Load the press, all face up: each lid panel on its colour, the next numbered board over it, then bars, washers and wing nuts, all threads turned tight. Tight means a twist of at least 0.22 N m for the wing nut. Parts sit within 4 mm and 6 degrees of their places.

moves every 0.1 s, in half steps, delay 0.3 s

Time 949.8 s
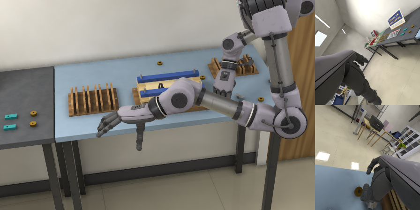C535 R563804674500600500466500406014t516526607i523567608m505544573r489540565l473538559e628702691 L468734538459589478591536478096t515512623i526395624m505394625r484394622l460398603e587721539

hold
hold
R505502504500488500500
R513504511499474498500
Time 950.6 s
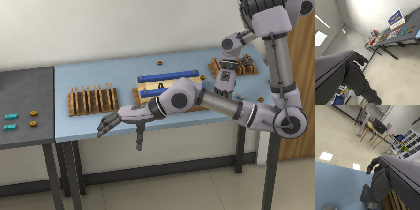C535 R563804675500600500472500404017t516524608i523569610m505544574r489540566l473538560e627703693 L468734538459589478591536478096t515512623i526395624m505394625r484394622l460398603e587721539

R490496541498452501500
R490498527498470501500
R493500515500484500500
hold
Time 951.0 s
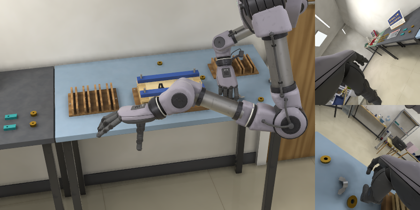C535 R566804684500600501521500402017t516524608i523569610m505544574r489540566l473538560e620706700 L468734538459589478591536478096t515512623i526395624m505394625r484394622l460398603e587721539

hold
hold
hold
R502500513
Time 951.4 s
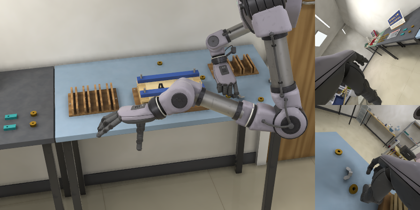C535 R565804688500600500536500407017t516524608i523569610m505544574r489540566l473538560e617708702 L468734538459589478591536478096t515512623i526395624m505394625r484394622l460398603e587721539

R503498528
R504500536
R503502532
R503502518
hold
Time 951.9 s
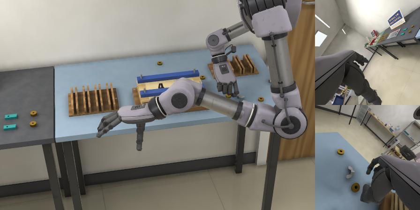C535 R565804691500600500535500406017t516524608i523569610m505544574r489540566l473538560e616707706 L468734538459589478591536478096t515512623i526395624m505394625r484394622l460398603e587721539

R500500500
hold
hold
R500506500
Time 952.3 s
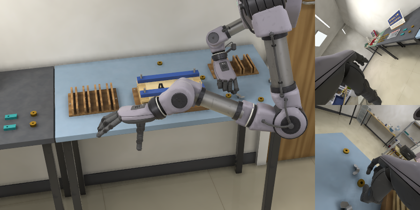C535 R566804695500600500535500406017t516524608i523569610m505544574r489540566l473538560e616706710 L468734538459589478591536478096t515512623i526395624m505394625r484394622l460398603e587721539

R500514500
R500524500
R501530502
R500530500
R500524500
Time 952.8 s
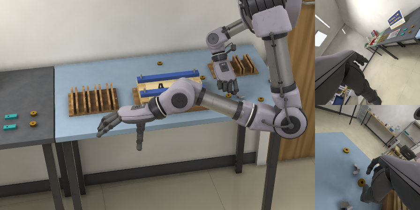C535 R566805695500600500535500406017t516524608i523569610m505544574r489540566l473538560e615707709 L468734538459589478591536478096t515512623i526395624m505394625r484394622l460398603e587721539

R500516500
R500508500
hold
R500504500t500502500i500499500
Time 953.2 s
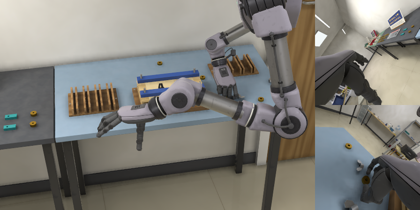C535 R566811695500600500535500406017t516524608i523569610m505544574r489540566l473538560e612710706 L468734538459589478591536478096t515512623i526395624m505394625r484394622l460398603e587721540

Rt500505500i500496500
hold
R500504500i500496501
Ri500496501
Rt500497501i500501501
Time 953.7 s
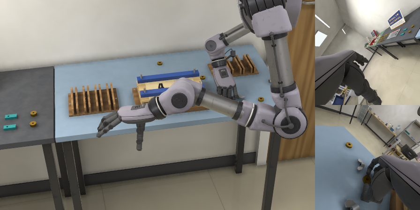C535 R566812696500600500535500406013t516527608i523566609m505544574r489540566l473538560e612710706 L468734538459589478591536478096t515512623i526395624m505394625r484394622l460398603e587721539

Rt500499500i500499500m500500499r500500499l500500499
Rt500501499i500498499m500500497r500500497l500500497
hold
R500498500t500503500i500497500m500500497r500500497
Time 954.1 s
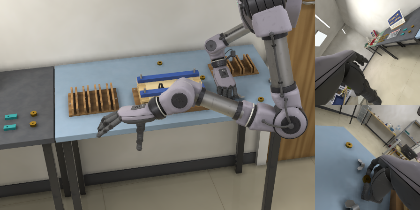C535 R566812695500600500535500406010t516528608i522564609m505544574r489540566l473538560e612710706 L468734538459589478591536478096t515512623i526395624m505394625r484394622l460398603e587721539

R500492500i500497500m500500497r500500497l500500498
R500480500m500500497l500500498
R500470500t501504499i500496499m500500497r500500497l500500498
R500470500m500500497r500500497l500500498
R500476500m500500497l500501498
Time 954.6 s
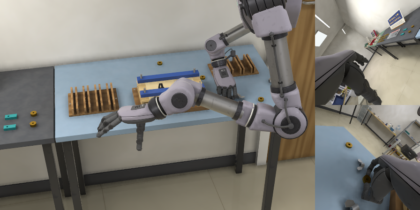C535 R565812695500600500535500406010t515529608i522563609m505544570r489540562l473538556e612710706 L468734538459589478591536478096t515512623i526395624m505394625r484394622l460398603e587721539

R500486500m500500497r500501498
Rm500501498l500501499
Rt501504499i500496498r500502499l500501499
hold
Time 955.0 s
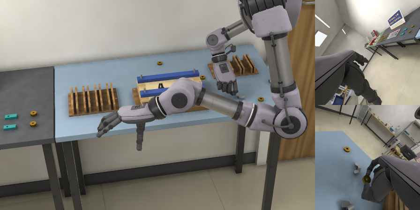C535 R565806695500600500535500406009t515529608i522562609m505544566r489540559l473538554e615707709 L468734538459589478591536478096t515512623i526395624m505394625r484394622l460398603e587721539

R497498502500502497500
R485486511503504493500
R468472518505508489500
R446450521507514483500
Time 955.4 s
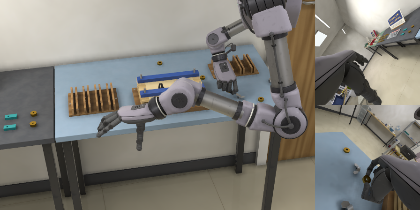C535 R566805695500600500535500406009t515529608i522562609m505545564r488542557l472539552e615706710 L468734538459589478591536478096t515512623i526395624m505394625r484394622l460398603e587721539

R426430521511518477500
R414424507514518478500
R408428492513520481500
R398436482515524487500
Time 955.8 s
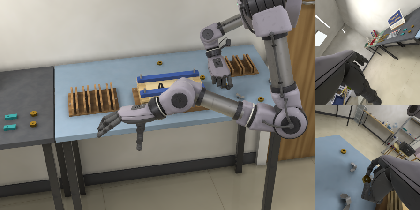C535 R559799699509600503529501404009t515529608i522562609m505545564r488542557l472539552e611707715 L468734538459589478591536478096t515512623i526395624m505394625r484394622l460398603e587721539

R394452483514526492500
R386468486512532499500
R382482494508536504500
R381492502503540510500
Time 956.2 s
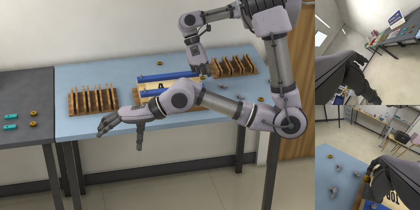C535 R540783699523597511514508401009t515529608i522562609m505545564r488542557l472539552e598712717 L468734538459589478591536478096t515512623i526395624m505394625r484394622l460398603e587721540

R381498506499542516500
R384500507498544518500
R381502509499546523500
R385504511499546526500
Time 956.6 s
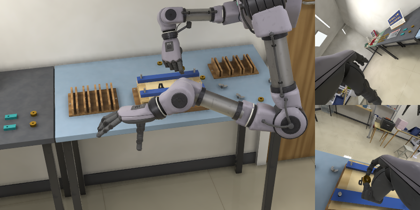C535 R514778697524596510487514402009t515529608i522562609m505545564r488542557l472539552e581719713 L468734538459588478591536478096t515512623i526395624m505394625r484394622l460398603e587721540

R395504511499544526500
R421504510498536521500
R446504507499526516500
R475504506
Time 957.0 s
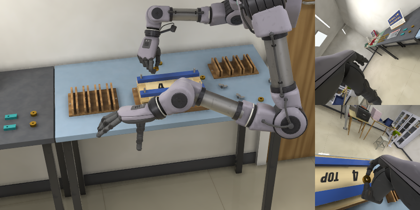C535 R487778699512599502453508412009t515529608i522562609m505545564r488542557l472539552e570721712 L468734538459589478591536478096t515512623i526395624m505394625r484394622l460398603e587721540

R492502503501504504500
hold
hold
hold
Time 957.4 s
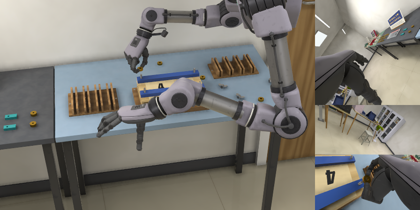C535 R474779700502600500436501423009t515529608i522562609m505545564r488542557l472539552e566722710 L468734538459589478591536478096t515512623i526395624m505394625r484394622l460398603e587721539

hold
R504506499
R509514499
R509520499
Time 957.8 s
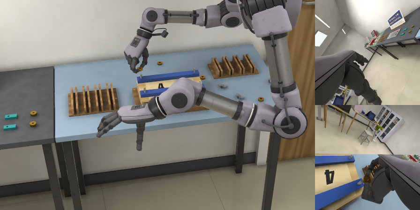C535 R474779700501600500436500423009t515529608i522562609m505545564r488542557l472539552e566722710 L468734538459589478591536478096t515512623i526395624m505394625r484394622l460398603e587721539

R504520499
R497518500
R493514497
R496516498
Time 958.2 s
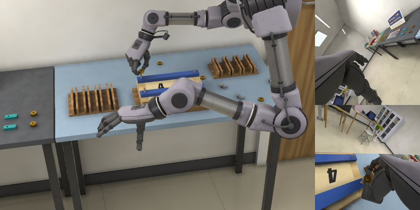C535 R475782700501600500436501423009t515529608i522562609m505545564r488542557l472539552e567722709 L468734538459589478591536478096t515512623i526395624m505394625r484394622l460398603e587721539

R500518500
R503518500
R501514502
R500510500
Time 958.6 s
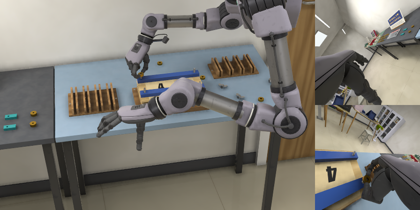C535 R475785700501600500436500423009t515529608i522562609m505545564r488542557l472539552e566723707 L468734538459589478591536478096t515512623i526395624m505394625r484394622l460398603e587721539

hold
hold
hold
Rt501503499i500497499
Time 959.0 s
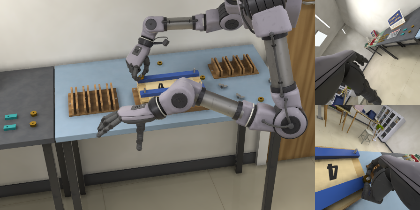C535 R475789700501600500436500423009t515529608i522562609m505545564r488542557l472539552e565723706 L468734538459589478591536478096t515512623i526395624m505394625r484394622l460398603e587721539

Rt500501500i500499500
Rt500499500i500501500
hold
Rt500499500
Rt500499500i500501500
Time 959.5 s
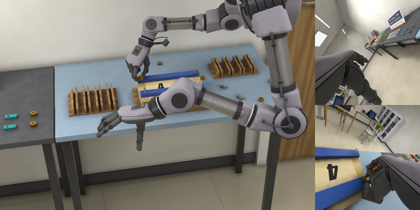C535 R475789700501600500436500423010t515529608i522563609m505545564r488542557l472539552e565723706 L468734538459589478591536478096t515512623i526395624m505394625r484394622l460398603e587721539

Rt500498500i500502500
hold
R500498500m500499503r500499503l500499502
R500490500t500498500i500503500m500500506r500499505l500499504
R500482503m500500506r500499505l500498505
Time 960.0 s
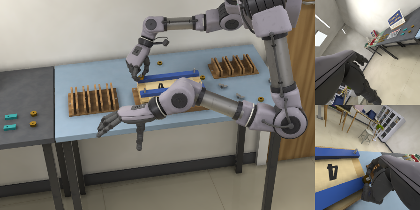C535 R475789700501600500436500423013t515526608i523565609m505545564r488542557l472539552e565723706 L468734538459589478591536478096t515512623i526395624m505394625r484394622l460398603e587721539

R493468510498502501500m500500506r500499505l500499505
R482456520498506504500i500501500r500499504
R480460544496514505500m500499503
R482476564495520506500l500500501
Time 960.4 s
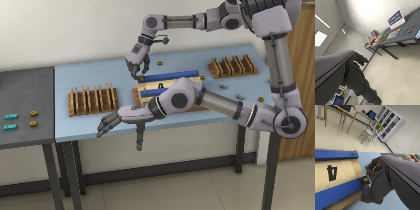C535 R475786700501600500436500423016t515524608i523568609m505544570r489541562l473538557e566723707 L468734538459589478591536478096t515512623i526395624m505394625r484394622l460398603e587721539

R500506582495522506500m500500501
R518532590498524504500
R531548591500526503500
R534554589500528500500
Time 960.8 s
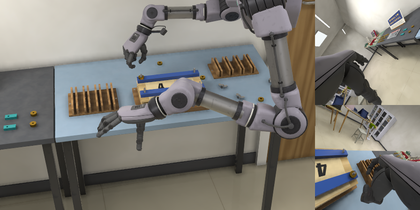C535 R471779711496600497427495431016t515524608i523568609m505543574r489540566l473537559e566719717 L468734538459589478591536478096t515512623i526395624m505394625r484394622l460398603e587721539

R537554589502528499500
R541552591502528499500
R545548593503530498500
R543544590503530498500
